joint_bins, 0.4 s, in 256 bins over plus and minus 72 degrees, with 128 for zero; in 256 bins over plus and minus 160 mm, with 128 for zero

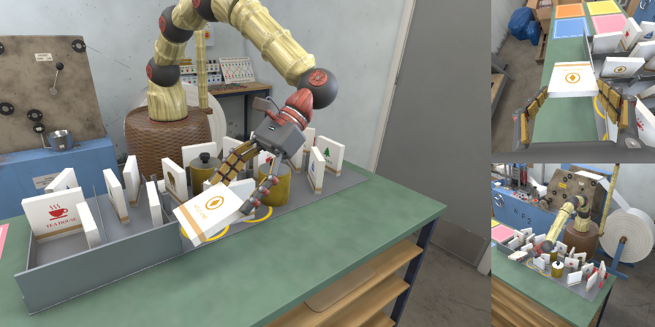R joints -8 43 22 57 -50 74 -59, 775 -105 168, 0 -74 -67, -100 2 -3, 103. Torso joints 248. Base. Camera 1180 -327 456, -76 48 -43, 53 85 1

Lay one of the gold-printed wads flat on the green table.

124 152 127 114 115 135 137 182 128 128 128 128
